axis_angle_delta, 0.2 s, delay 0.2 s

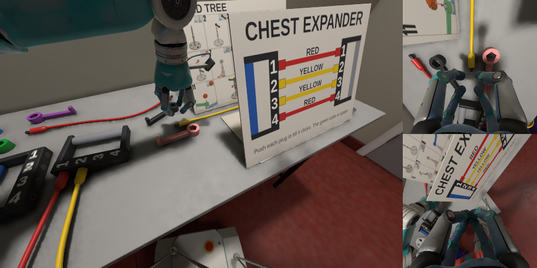R 330 -222 352, 20 6 -98, -98 -8 -20, 0, tips 0 -7 122, 8 0 122, 0 6 121, -8 0 122. L 456 17 73, 8 9 -99, -47 -88 -12, 27, tips 0 20 122, 20 0 121, 0 -20 121, -20 0 122. Base. Head -8 48. Camera 152 -11 295, 66 -9 -74, -14 -99 0

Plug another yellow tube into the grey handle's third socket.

right position: 0.4 0.2 -0.1; rotation: -0.09 0.42 0.90 0.5; thumb: 0.0 0.2 -0.1; index: -0.5 0.0 -0.3; middle: 0.0 -0.2 -0.1; ring: 0.4 0.0 -0.3
left position: -0.1 -0.4 -3.2; rotation: -0.02 0.99 0.15 9.2; gripper: 3.2; thumb: 0.0 0.2 0.2; index: 0.2 0.0 0.2; middle: 0.0 -0.3 0.2; ring: -0.3 0.0 0.2
base: 0.3 -0.1 0.6
head: 0.1 0.0
